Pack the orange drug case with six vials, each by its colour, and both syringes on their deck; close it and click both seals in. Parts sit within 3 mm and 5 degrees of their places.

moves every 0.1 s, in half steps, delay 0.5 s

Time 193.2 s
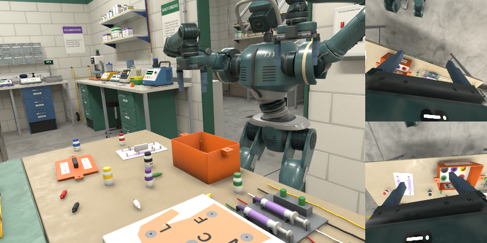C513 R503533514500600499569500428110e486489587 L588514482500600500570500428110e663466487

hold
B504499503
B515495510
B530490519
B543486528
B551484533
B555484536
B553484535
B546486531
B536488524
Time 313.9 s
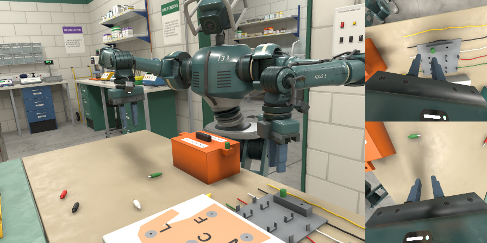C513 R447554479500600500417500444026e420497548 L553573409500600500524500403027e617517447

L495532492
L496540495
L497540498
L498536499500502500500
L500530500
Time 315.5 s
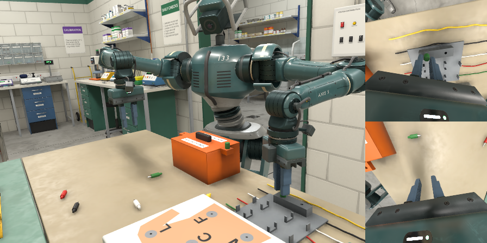C513 R447554479500600500417500444026e420497548 L554586405500600500523500403015e615521446

L502470501
L502436501
L500412500
Re501500498 L499400502e498468499
L493396512e497468498
L485404526e490470497
L467428548501502498500
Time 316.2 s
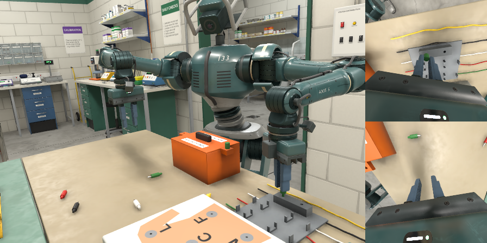C513 R447554479500600500417500444026e420497548 L554581405500600500523500403013e615520446

L452452569500504500500
L442476582500504500500
L442494586500504500500
L439504587500504500500
L440504585502504501500e455490485
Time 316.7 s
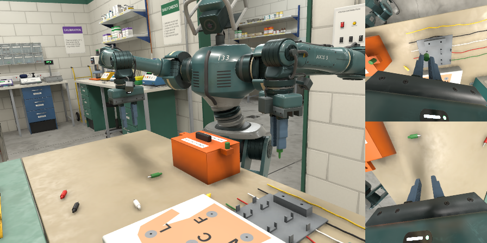C513 R447554479500600501417500444026e420497548 L550554411500600500523500403013e614512446

L440504585502504501500e451490485
L439504587502504501500e444488485
L439504587500506500500
L439502587500506500500
L439502587502504501500
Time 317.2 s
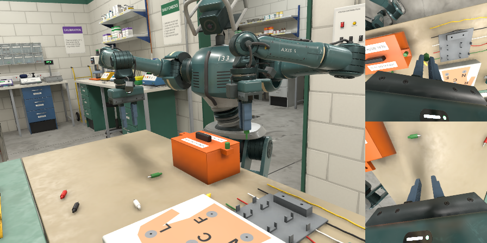C513 R447554479500600500417500444026e420497548 L535551431500600499519499402013e608511443

L439504587502504501500
L440504585500504500500
L439502587500504500500e408488506
L437502586502504501500e405482515
L438504584502506501500
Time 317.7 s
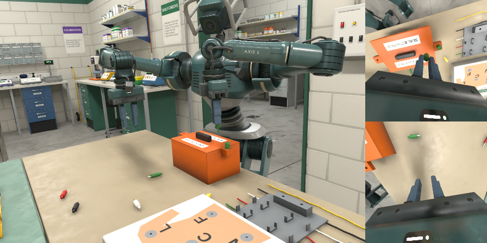C513 R447554479500600500417500444026e420497548 L517551455500600500515500401014e591508439

L444510578
L451516571499504502500
L470526543
L489534514
L500524500
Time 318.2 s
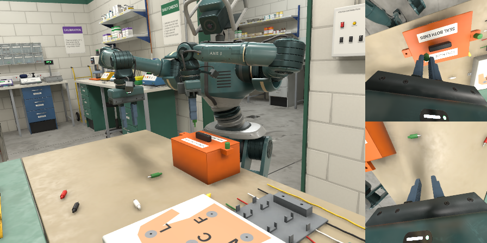C513 R447554479500600500417500444026e420497548 L500552479500600500511500401014e566504440

L501508498
hold
hold
L500502500
L499504502
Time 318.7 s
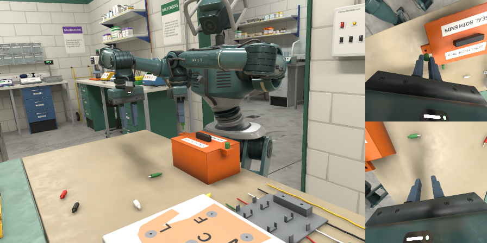C513 R447554479500600500417500444026e420497548 L492559491500600500509500400014e550506445

L499508502
L498508503
L500508504
L499510502
L500512500
L500512500
